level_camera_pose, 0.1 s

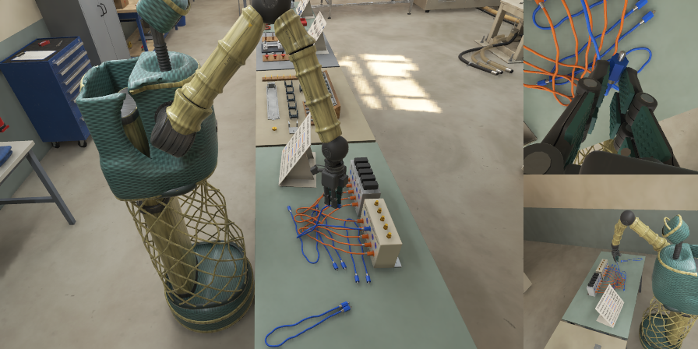R 222 871 862, 5 100 -6, -67 -1 -74, 13. Base. Camera 1141, -3 65 76, 100 5 0
R555718465505600494433499426013 B500500500

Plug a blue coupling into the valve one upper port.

R557715480505600496441499419000
